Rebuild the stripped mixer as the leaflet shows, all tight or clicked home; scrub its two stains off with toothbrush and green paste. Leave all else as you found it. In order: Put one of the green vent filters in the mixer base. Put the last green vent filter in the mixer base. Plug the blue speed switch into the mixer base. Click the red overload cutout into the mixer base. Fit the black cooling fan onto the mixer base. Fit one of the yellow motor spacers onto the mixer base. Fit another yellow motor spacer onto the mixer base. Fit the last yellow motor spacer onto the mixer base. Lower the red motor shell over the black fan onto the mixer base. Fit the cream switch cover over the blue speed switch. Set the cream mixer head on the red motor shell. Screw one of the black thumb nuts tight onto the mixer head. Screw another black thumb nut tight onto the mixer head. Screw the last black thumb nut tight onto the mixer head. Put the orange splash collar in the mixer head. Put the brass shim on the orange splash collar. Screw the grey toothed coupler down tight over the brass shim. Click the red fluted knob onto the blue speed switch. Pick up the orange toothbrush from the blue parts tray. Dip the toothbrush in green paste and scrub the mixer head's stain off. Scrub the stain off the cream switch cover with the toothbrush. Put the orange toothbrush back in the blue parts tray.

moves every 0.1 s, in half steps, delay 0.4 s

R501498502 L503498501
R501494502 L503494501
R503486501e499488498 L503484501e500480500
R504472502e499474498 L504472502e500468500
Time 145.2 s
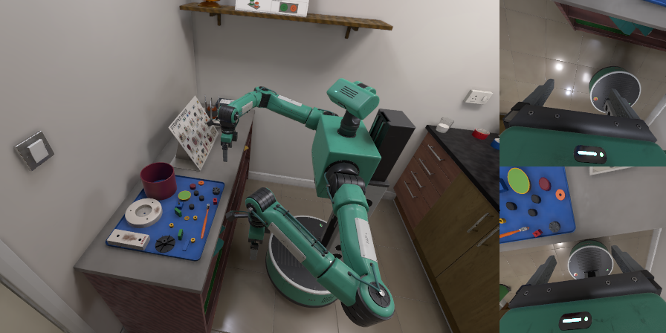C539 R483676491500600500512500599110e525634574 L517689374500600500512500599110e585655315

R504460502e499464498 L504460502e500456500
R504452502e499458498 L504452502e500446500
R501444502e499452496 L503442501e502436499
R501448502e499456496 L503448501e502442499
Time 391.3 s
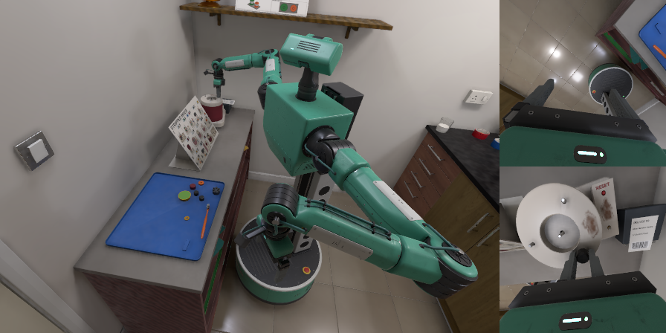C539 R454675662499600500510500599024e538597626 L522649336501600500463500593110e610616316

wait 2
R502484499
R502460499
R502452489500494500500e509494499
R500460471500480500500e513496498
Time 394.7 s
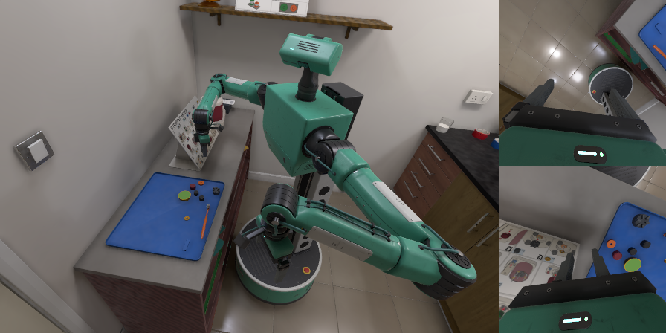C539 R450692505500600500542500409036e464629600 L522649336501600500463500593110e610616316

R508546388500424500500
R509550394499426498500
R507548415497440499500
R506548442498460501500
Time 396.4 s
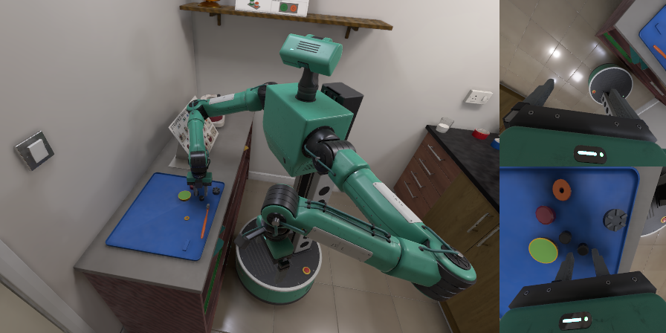C539 R453714455499600500600501504036e440647546 L522649336501600500463500593110e610617316

R502534503
R501520502500500500500
R501510502
hold
hold
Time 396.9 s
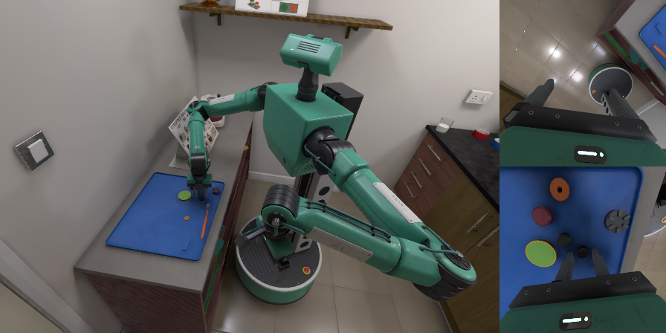C539 R453719455500600500600500503036e440649547 L522649336500600500463500593110e610617316

hold
R501498502500500500464
hold
hold
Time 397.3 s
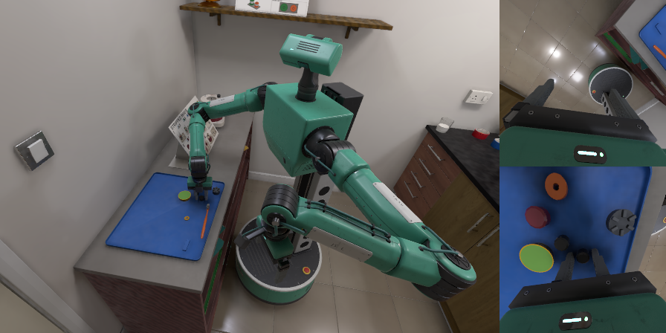C539 R453722455500600500600500503036e441651546 L522649336500600500463500593110e610617316

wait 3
R499482506
R499452513
R499424530e490456528
R496408554
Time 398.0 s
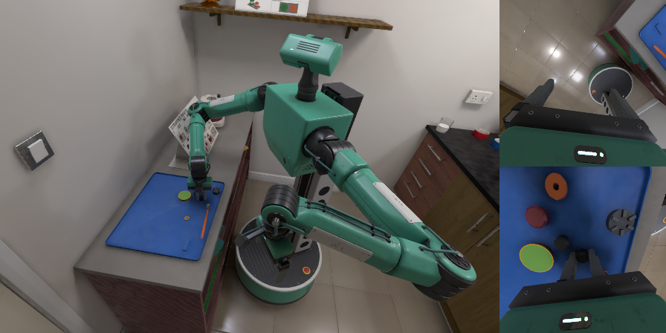C539 R453722455500600500600500503024e441651546 L522649336501600500463500593110e610617316

R492404576500498500500
R490408592
R490418602502498499500
R489426607502496499500
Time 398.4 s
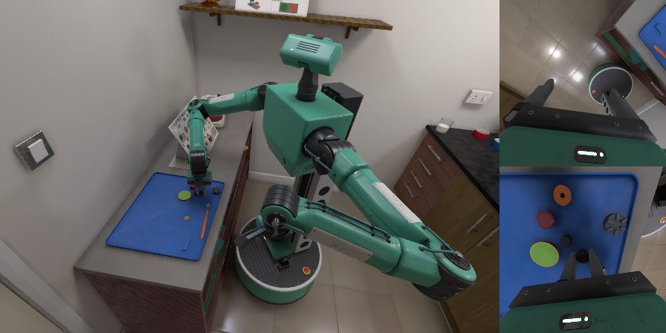C539 R452712458500600500600500503024e440646550 L522649336501600500463500593110e610617316

R489430612
R489436614
R488442617500498500500
R488446620503496501500e586456604
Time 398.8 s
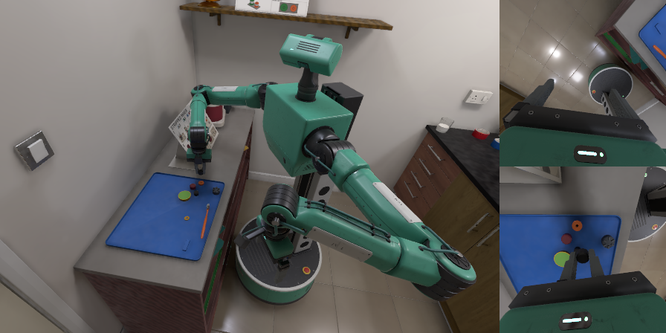C539 R450693476500600500600500504024e443633569 L522649336500600500463500593110e610617316

R488448620e592458592
R488452620502498499500
R487456623500496500500
R487458623
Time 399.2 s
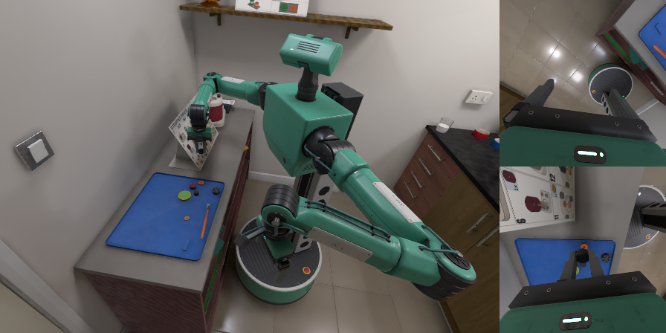C539 R448679501500600499600500506024e458623594 L522649336500600500463500593110e610617316

R487460623502498499500
R487462623502498499500e597486542
R487464623e597492535
R486466624501496502500e585496524
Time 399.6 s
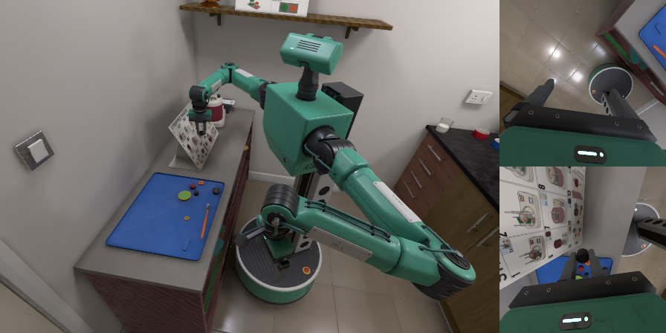C539 R445669524500600500600500508024e481615613 L522649336501600500463500593110e610617316

R486470624e575494517
R487472626e567494512
R488476627502498499500e554498509
R487478626502496499500e542498505
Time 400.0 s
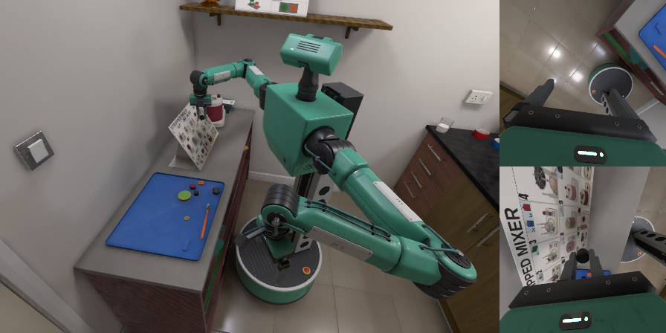C539 R442660554500600500599500510024e504612624 L522649336501600500463500593110e610616316

R486480628501496502500e537500504
R486482628501496502500
R486488628
R485494627503498501500
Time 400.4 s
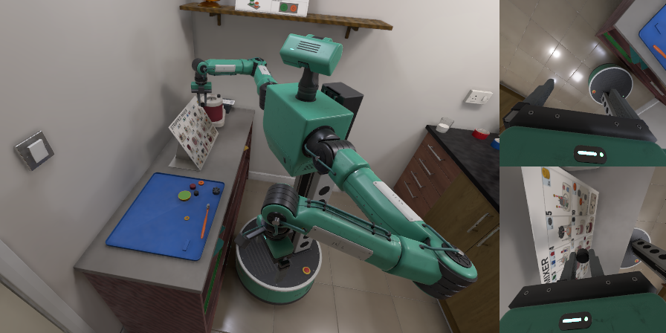C539 R439654582500600500599500512024e520611627 L522649336501600500463500593110e610616316

R485498627503496501500e497498499
R484502628e487504499
R485512627e477504499
R486524624501498502500e470504499
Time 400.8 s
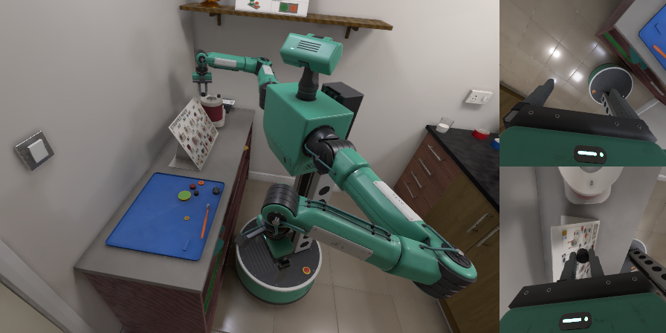C539 R436651610500600499599500515024e526610627 L522649336500600500463500593110e610616316

R486542614501496502500
R486558600503496501500
R489568573
R493566539
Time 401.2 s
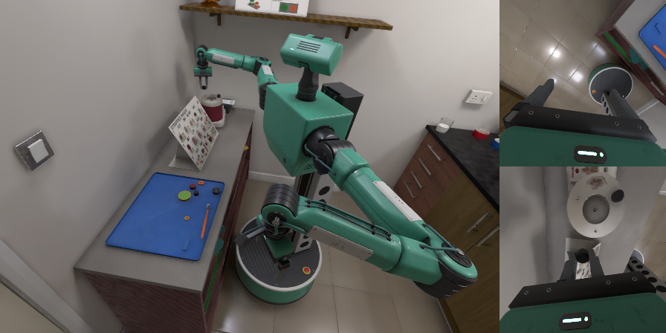C539 R432652638500600500599500517024e524610627 L522649336501600500463500593110e610616316

R499548516
R499520503
R502502499
hold
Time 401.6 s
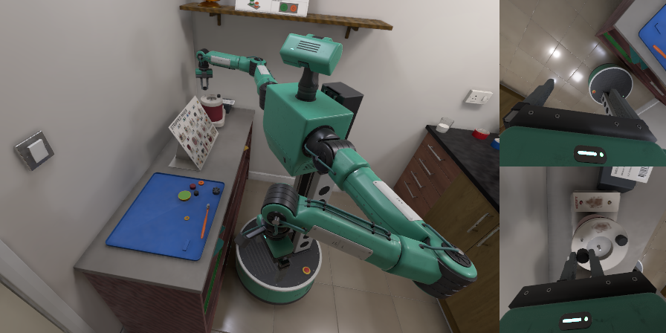C539 R430664659500600500598500519024e518610627 L522649336501600500463500593110e610616316

hold
hold
R501498497
R501498494
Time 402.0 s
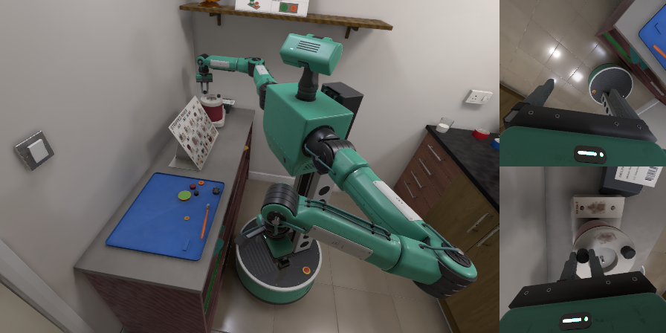C539 R430670662499600501598500519024e516611626 L522649336501600500463500593110e610616316

hold
R503496498
hold
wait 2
R503502501
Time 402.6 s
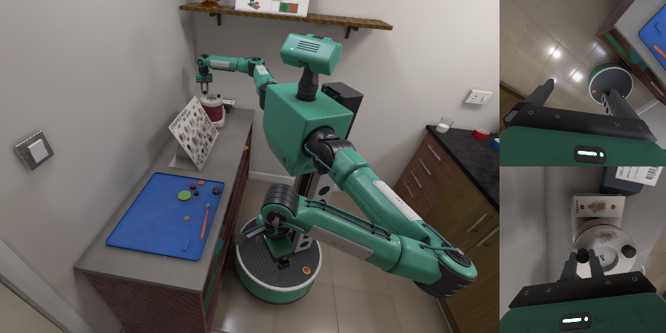C539 R429670661500600501598500519024e517610626 L522649336501600500463500593110e610616316

R503508501
R503510498
R503508498
R503506501
R503506501
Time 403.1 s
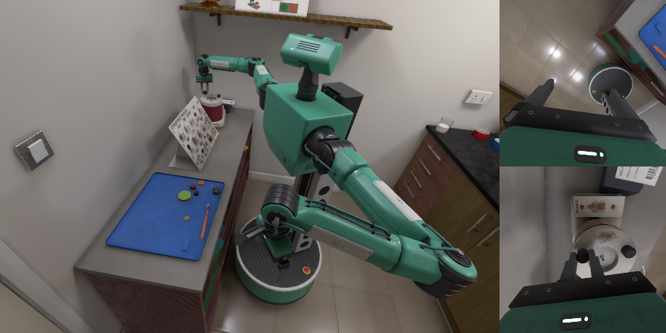C539 R430671661500600501598500519024e517610626 L522649336501600500463500593110e610616316

R502508499
R502506499
R502502499
hold
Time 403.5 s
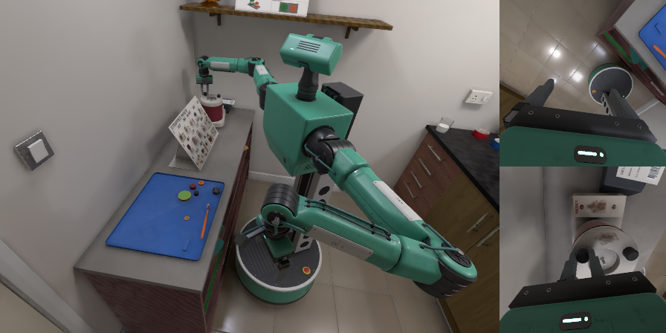C539 R430673661500600501598500519024e517610626 L522649336501600500463500593110e610616316

hold
R503502501498546501500e498506501
R504502499498592501500
R503504498500610500500
R502504499500612500500e502500499
